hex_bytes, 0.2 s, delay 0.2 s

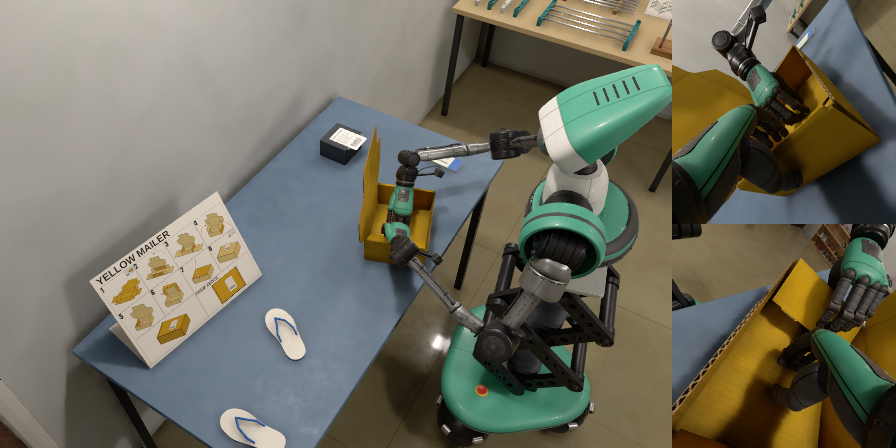R 225 1445 1304, 0 100 0, -20 0 -98, 30, tips 15 25 124, 22 68 125, 4 71 125, -13 72 122, -27 74 109. L 180 1402 1182, -23 92 32, -19 28 -94, 54, tips 15 -8 124, 20 -77 125, 4 -77 125, -12 -73 122, -27 -74 109. Base. Camera 1462, 0 74 67, 100 0 0

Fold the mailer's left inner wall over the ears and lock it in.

800800800800800800A6780080080080080080080080080080080080080080080080382980981375D7F09F88057DD7FC80282D7FD800825800800823800800815800800800800
